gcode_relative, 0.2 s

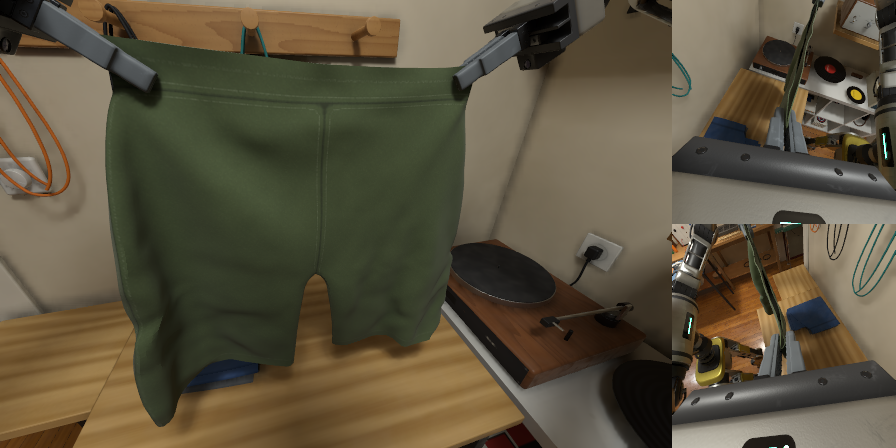R 444 -266 1352, 11 81 -58, 99 -14 0, 8. L 438 88 1352, 11 -78 -62, -99 -14 0, 4. Base. Head -14 29. Camera 128 -22 1341, 85 -22 -48, -25 -97 0

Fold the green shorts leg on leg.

T1 G91 G1 X0.0 Y0.0 Z0.0 A0.0 B0.0 C0.0 S4.8
T2 G91 G1 X0.0 Y0.0 Z0.0 A0.0 B0.0 C0.0 S5.2
